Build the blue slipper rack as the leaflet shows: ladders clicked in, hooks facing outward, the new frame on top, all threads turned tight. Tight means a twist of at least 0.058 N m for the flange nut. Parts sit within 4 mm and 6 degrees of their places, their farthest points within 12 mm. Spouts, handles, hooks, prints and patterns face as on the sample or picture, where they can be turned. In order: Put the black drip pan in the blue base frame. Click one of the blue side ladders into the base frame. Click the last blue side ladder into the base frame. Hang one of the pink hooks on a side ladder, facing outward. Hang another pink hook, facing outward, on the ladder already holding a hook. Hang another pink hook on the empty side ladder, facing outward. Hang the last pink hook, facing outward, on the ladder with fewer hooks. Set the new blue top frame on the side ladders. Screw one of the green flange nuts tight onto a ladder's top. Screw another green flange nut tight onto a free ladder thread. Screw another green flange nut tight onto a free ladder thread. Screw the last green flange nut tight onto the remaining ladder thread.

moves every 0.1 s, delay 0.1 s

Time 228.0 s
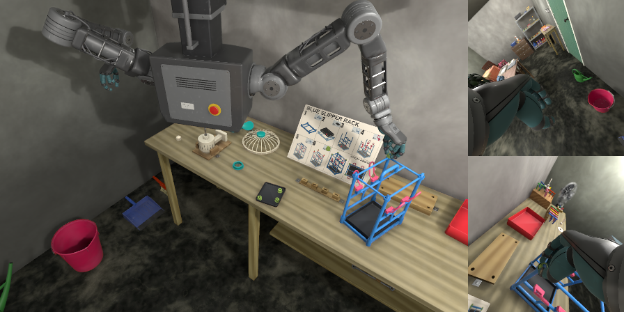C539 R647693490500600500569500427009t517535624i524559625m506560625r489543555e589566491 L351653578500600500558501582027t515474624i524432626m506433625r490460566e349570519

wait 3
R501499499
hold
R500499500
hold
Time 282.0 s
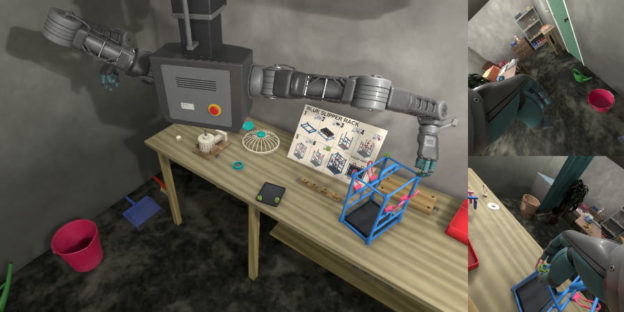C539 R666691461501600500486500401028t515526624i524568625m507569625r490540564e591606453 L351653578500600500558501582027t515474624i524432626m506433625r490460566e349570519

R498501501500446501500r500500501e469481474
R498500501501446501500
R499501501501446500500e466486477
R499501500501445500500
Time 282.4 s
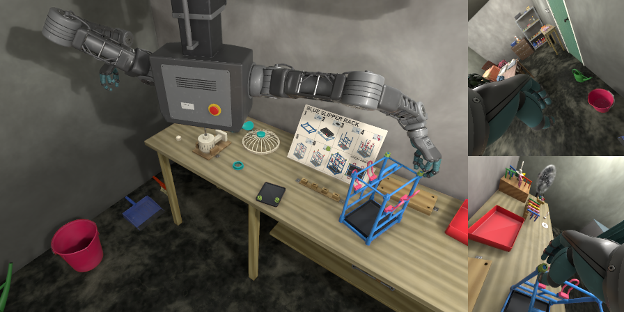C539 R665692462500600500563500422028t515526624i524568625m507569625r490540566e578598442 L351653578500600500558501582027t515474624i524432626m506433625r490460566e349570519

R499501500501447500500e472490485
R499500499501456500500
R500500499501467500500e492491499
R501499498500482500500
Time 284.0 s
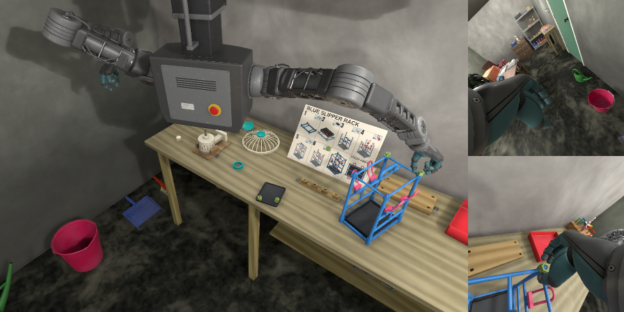C539 R665692462500600500600500493027t515526624i524568625m507569625r490540566e570593439 L351653578500600500558501582027t515474624i524432626m506433625r490460566e349571519

R500500500500502500500t500507499i499497500m500496499r500500498
R500501500500502500500t500503500i500496500m500499499r500500501
R500500500500503500500t500502501i500496500m500499500r500500501
R500500500500506500500t500496501i500495500
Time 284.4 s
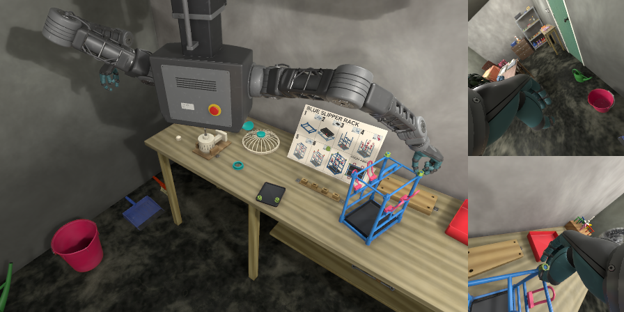C539 R665692462500600500600500490015t515532624i524561625m507564625r490540566e570593438 L351653578500600500558501582027t515474624i524432626m506433625r490460566e349571519

R500500500500512500500t500501499i500500499m499498499
R500500500500521500500t500506498i500498499m499496499r500500497
R500500500500536500500t501510497i499498498m500495498e511512502
R500500500500548499500t500507498i499498499r500500497
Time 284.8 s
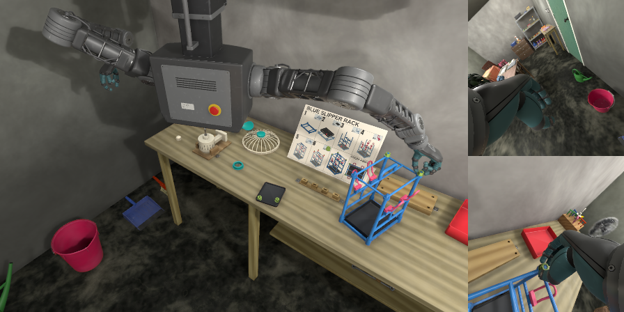C539 R665692462499600500594501466013t515534623i524560625m506562625r490540565e573596439 L351653578500600500558501582027t515474624i524432626m506433625r490460566e349571519

R501500500500553499500r500500497
R501500500499554500500i500498500m499495498r500500497e533517520
R501500500499555500500r500500497
R500500500500555500500t501506498i500497499m500494498r500501497
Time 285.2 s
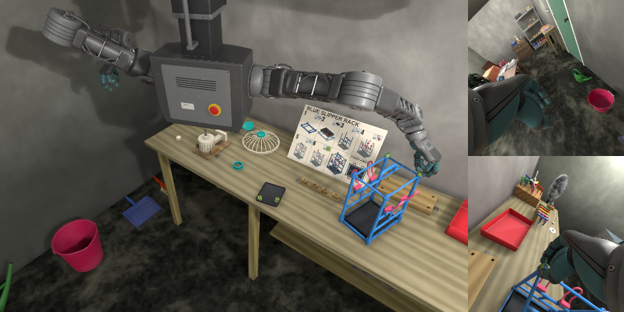C539 R665692462501600500542500409010t515535623i523559624m506562625r490540561e585603447 L351654578500600500558501582027t515474624i524432626m506433625r490460566e349571519

R500500500500554500500r500501497e531520527
R500500500500554501500
R501500500500554500500r500501498
R501499500499554500500e523523530
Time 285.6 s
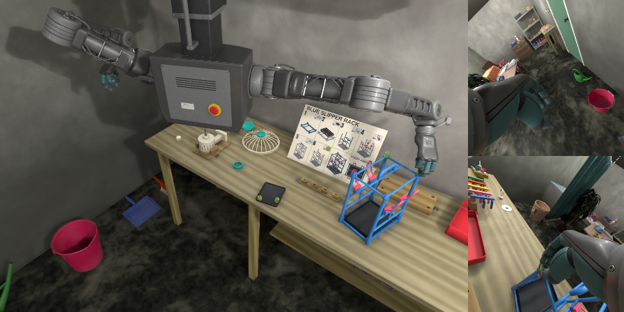C539 R665692462500600501462501408010t516535623i523558624m507562625r490541557e597611460 L351653578500600500558501582027t515474624i524432626m506433625r490460566e349570519

R500499499499554500500r500501499
R500499499500552500500r500501499
R501499498500544500500i500498500m499495498
R501499499500535500500
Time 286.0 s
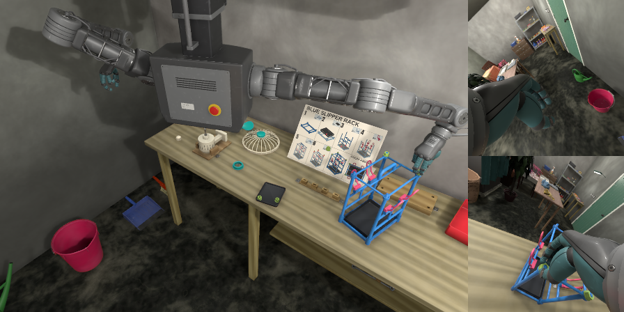C539 R665692462500600501408500462010t516535623i523558624m507562625r490543556e604620474 L351653578500600500558501582027t515474624i524432626m506433625r490460566e349571519

R501499499499527499500
R501499499499515499500m500494498
R501499499
Rt500507499
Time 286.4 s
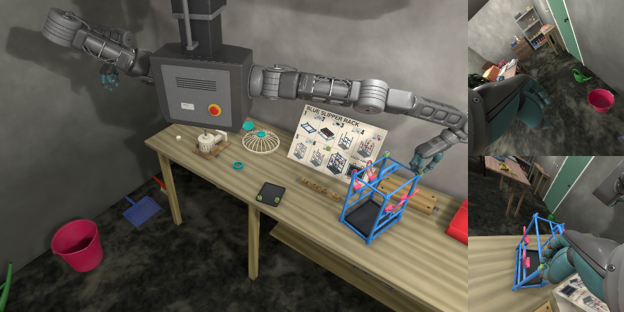C539 R666692462500600500400500494009t516535623i524558624m506562625r490543556e607624480 L351653578500600500558501582027t515474624i524432626m506433625r490460566e349571519

hold
Ri499498499
Ri499497499m500493497
R500500500500499500500t500503499i500499500m500496499
R500500500500496500500t500499500i501500500m500501500
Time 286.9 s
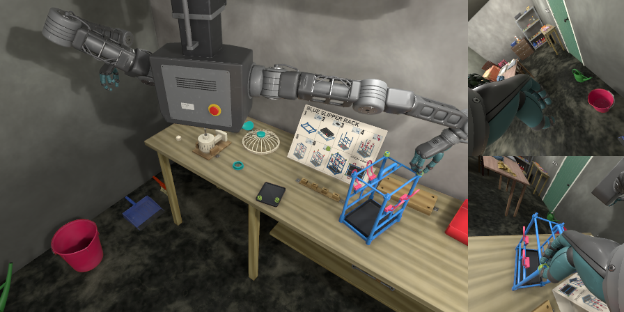C539 R666692462500600500400500493009t516536624i523558624m506562625r490543556e607624480 L351653578500600500558501582027t515474624i524432626m506433625r490460566e349571519

R499500500501486500500t500497500i500503500m500502500
R499501500501473501500t500496500i500505500m500504500
R500501500500460500500t499492500i500509501m500506500r500499503
R500500502500451500500t499491500r500498506e483483466
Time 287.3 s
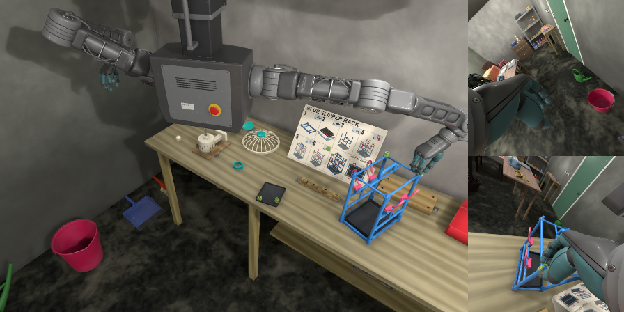C539 R666692461500600500406500465017t516532624i524562625m506565625r490543556e603618471 L351654578500600500558501582027t515474624i524432626m506433625r490460566e349571519

R500499502500447500500t499492501i500505501r500497507
R500500502500446500500t500497500r500499506
R499500501500445500500t500501500r500500504e476480469
R499500501500445501500i500501500r500500503
